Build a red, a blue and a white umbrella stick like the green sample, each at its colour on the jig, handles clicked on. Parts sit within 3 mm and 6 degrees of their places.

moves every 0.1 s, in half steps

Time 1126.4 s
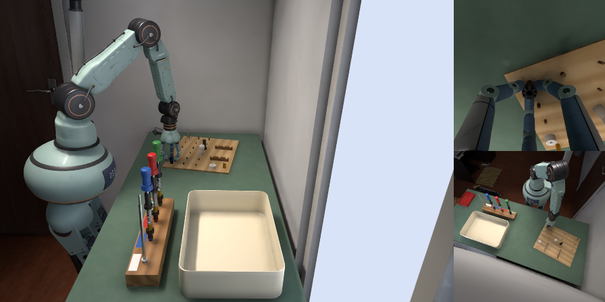C524 R439687635500600500585500552020t500483646i515509646m483510646e420541614

R500482500t500505498
R502462499
R501440497
R503420490
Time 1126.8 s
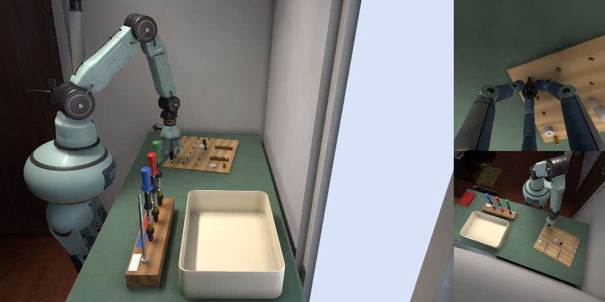C524 R439679635500600500585500552020t500483646i515509646m483510647e417535611

R510410470
R518412449
R523422435
R528430424
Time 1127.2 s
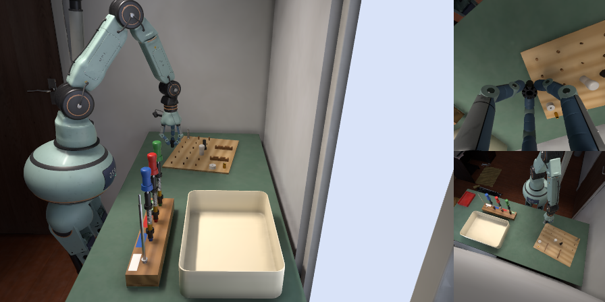C524 R442661627500600501585499552020t500483646i516509646m483510647e408522597

R528436420
R530436414
R529440413
R531442410i492497497
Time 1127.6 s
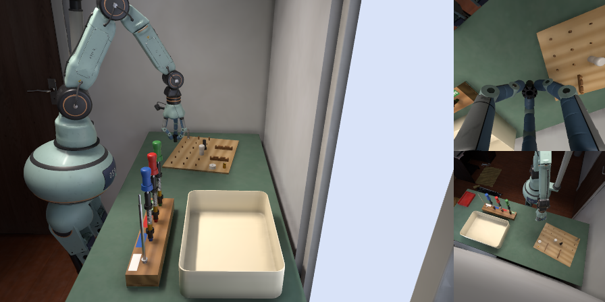C524 R448647609500600501585499552020t500483646i515509646m483510647e400515583

R530446408
R529450406496500501500
R528454404
R528458403
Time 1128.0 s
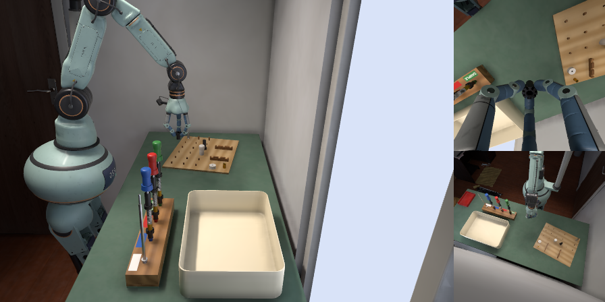C524 R455634586500600501585500553020t500483646i515509647m483510647e394511574

R528462403
R528462398
R528464398
R526466399
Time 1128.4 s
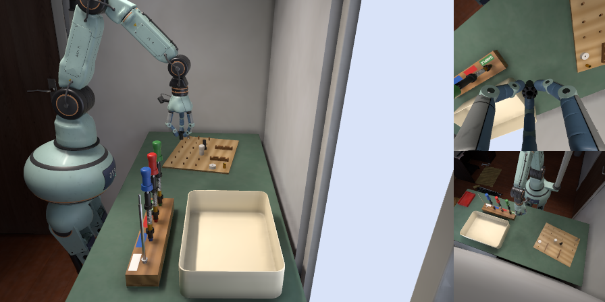C524 R461625565500600501585500553020t500483646i515509647m483510647e392510568

R523468398
R522470394
R518474396
R516476394
